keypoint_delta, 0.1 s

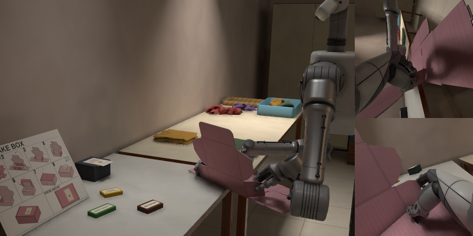R 145 620 1845, -50 45 -74, -87 -29 40, 66, tips 13 16 134, 22 104 134, 6 93 135, -12 89 132. L 333 597 1614, -69 69 25, -28 7 -96, 0, tips 18 -46 132, 25 -60 134, 6 -58 133, -11 -55 130. Base. Camera 1429, 0 19 98, 100 -2 0

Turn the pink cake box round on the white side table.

R496504498514507495488495505t497485500i502498501m500509500r500512500 L498502501499498499499499499t504469484i496523489m500504498r500501500 B500500500
